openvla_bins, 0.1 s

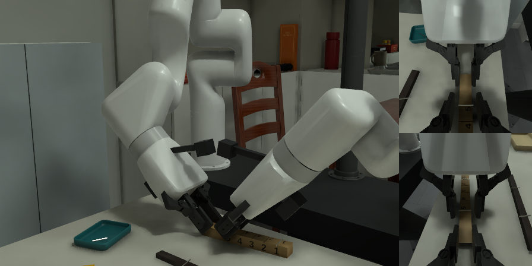R 8 145 799, 61 75 -26, -56 18 -81, 21. L 60 147 763, -54 67 51, 56 -18 81, 36. Camera 340, -1 -98 -21

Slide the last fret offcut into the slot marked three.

128 128 128 128 128 128 0 128 128 128 128 128 128 103
